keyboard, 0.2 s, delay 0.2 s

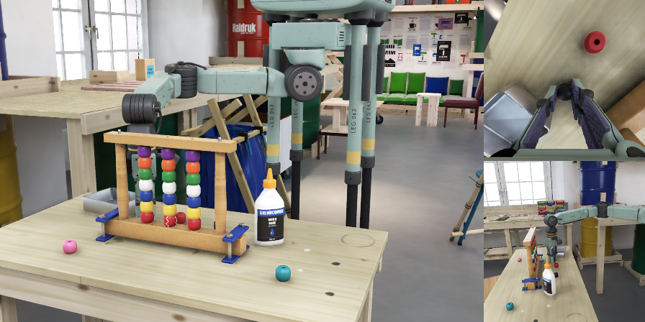R -228 394 1164, 0 100 1, 28 1 -96, 24. Camera 414, 0 23 97, 100 0 0

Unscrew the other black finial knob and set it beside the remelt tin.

> z18
